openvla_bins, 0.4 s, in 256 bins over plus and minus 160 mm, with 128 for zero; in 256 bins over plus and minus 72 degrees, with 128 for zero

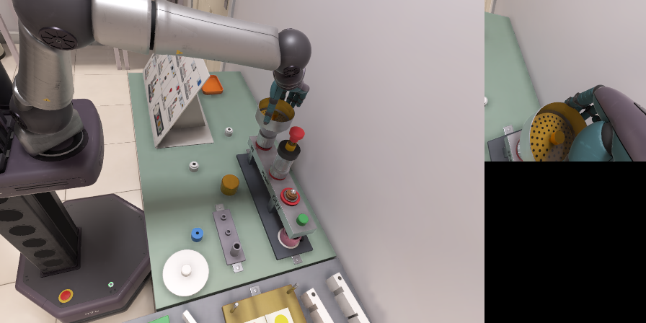R 91 -139 719, -19 64 75, 50 -59 63, 96, tips 14 -11 123, 22 103 125, 3 99 125, -13 95 122, -28 94 107. Base. Camera 1476, 19 -63 -75

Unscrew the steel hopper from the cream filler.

129 129 128 135 107 103 255 126 87 124 129 152 123 127 145 128 128 138 128 129 131 127 128 128 128
